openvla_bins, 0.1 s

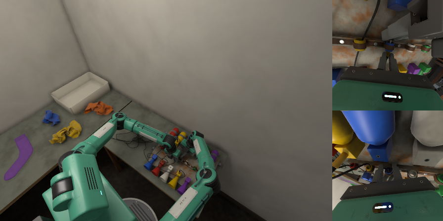R 106 327 1197, -51 71 50, 77 63 -11, 27. L 70 359 1162, 25 76 60, 78 21 -58, 10. Base. Camera 1145, 1 -65 -76

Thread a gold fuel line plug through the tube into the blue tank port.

128 128 128 128 128 128 62 128 128 128 128 128 128 0 128 128 128
